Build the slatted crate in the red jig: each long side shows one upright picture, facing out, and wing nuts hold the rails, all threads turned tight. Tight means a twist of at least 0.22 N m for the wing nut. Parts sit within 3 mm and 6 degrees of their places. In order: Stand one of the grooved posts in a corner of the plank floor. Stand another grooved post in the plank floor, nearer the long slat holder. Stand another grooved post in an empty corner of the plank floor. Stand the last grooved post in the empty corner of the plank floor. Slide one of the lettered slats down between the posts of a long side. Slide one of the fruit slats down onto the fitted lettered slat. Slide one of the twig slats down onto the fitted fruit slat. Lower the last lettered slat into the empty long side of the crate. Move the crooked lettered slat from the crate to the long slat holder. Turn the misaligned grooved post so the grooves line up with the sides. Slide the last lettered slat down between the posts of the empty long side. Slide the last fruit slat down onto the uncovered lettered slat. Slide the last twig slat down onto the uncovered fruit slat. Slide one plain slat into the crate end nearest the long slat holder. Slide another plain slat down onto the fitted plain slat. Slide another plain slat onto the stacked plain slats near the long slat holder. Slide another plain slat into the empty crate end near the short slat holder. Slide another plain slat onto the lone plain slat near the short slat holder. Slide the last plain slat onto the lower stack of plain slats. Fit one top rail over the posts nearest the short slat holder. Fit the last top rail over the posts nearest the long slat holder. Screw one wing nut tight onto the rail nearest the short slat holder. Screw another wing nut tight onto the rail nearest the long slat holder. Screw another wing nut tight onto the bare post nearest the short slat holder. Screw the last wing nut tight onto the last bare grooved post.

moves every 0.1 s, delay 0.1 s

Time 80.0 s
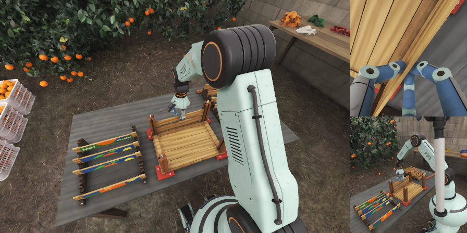C552 R510654370501600491468509594002t500486646i506504645m495504646e531535313 E482552

hold
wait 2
Rt500512494i488492492m512492491
Rt500506497i496497496m503497496
Rt500499500i506502500m494502500
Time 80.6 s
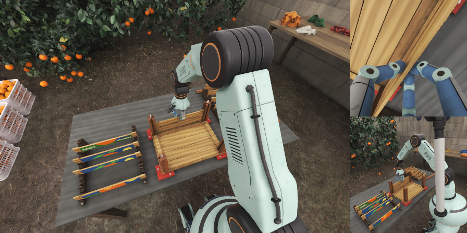C552 R510655370501600491468509594003t500486646i506504645m495504646e531535313 E482552

Rt500496500i509504501m491504501
Ri509504502m490504502
Rt500497500i507503502m492503501
Ri503501501m497501501
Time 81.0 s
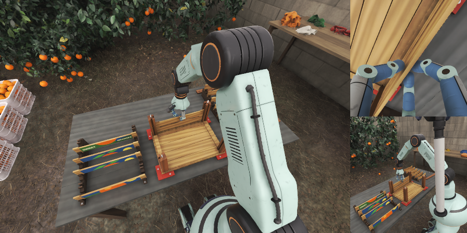C552 R510655370501600491468509594017t500483646i514508646m486508646e531535313 E482552

Rt500500501i501500500
Rt500501500m501500500
Rt500501500
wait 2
R500487500t500493500i505503500m494503500
R500472500500497500500
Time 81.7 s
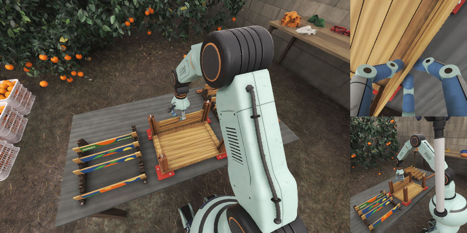C552 R510654369501600491468509594019t500483647i515509646m485509647e532534312 E482552

R500457500501485501500m495503500
R500449499501472503500
R497444497501463503500
R492445495502458503500
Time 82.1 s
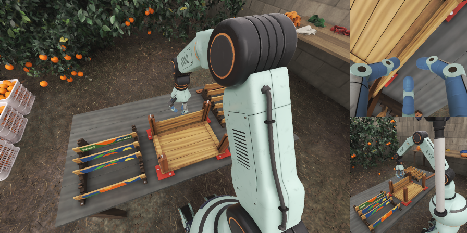C552 R510638369500600492448507585031t500476647i520511646m480512647e534528306 E482552

R481458489502455503500
R470473482502453502500
R459492476502453502500
R451507472502456502500
